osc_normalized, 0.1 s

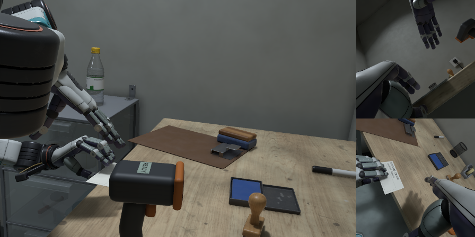R 262 159 125, -22 -11 -97, 87 42 -25, 93, tips 15 -10 122, 27 140 92, 4 150 97, -18 142 92, -38 121 81. L 273 308 7, 91 -9 -41, -40 3 -91, 31, tips 15 -24 122, 21 -70 123, 4 -71 123, -12 -71 120, -28 -73 108. Camera 586 -432 359, -18 95 -26, 98 20 7

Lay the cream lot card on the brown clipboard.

[0.000, 0.000, 0.000, 0.000, 0.000, 0.000, -1.00, 0.000, 0.000, 0.000, 0.000, 0.000, 0.000, 0.000, 0.000, 0.000, 0.000, 0.000, 0.000, 0.000, 0.000, 0.000, 0.000, 0.000, 0.000, 0.000, 0.000, 0.000, 0.54, 0.000, -0.013, 0.000, 0.000, 0.011, 0.000, 0.000, 0.009, 0.000, 0.000, 0.011, 0.000, 0.000, 0.015, 0.000]
